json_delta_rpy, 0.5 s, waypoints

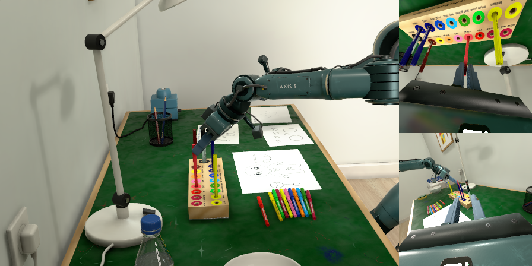R 539 -164 178, 54 84 0, 84 -54 -1, 26. L 686 223 141, 59 -21 -78, 37 93 4, 8. Base. Camera 624 1404 594, 5 -94 -33, -100 -3 -4

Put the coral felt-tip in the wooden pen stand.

{"right": {"position": {"x": -0.1, "y": -0.1, "z": -0.1}, "rotation": {"roll": -0.1, "pitch": 0.0, "yaw": 0.0}}, "left": {"position": {"x": -0.5, "y": 0.5, "z": -4.1}, "rotation": {"roll": 0.0, "pitch": 0.1, "yaw": 0.0}, "grip": 0.00}, "base": {"forward": 0.0, "left": -0.1, "turn_left": 0.0}}
